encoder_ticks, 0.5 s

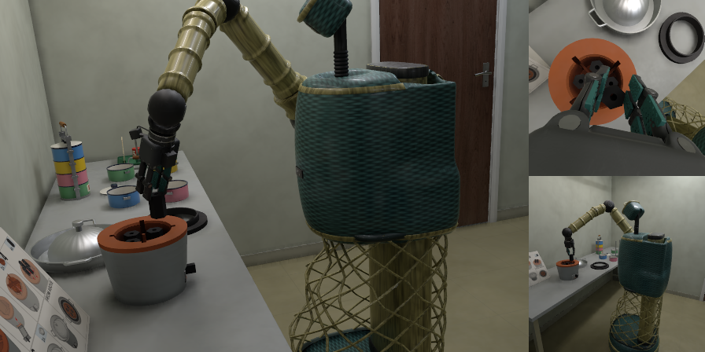R joints 145 -11 50 94 132 72 129, 650 179 265, 24 -38 -89, -84 -55 1, 35. Torso joints 541. Base. Camera 686 1503 639, -23 -93 -27, -96 26 -8
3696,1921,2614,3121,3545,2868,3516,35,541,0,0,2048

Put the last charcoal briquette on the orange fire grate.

3645,1900,2645,3044,3527,2930,3551,26,541,0,0,2048
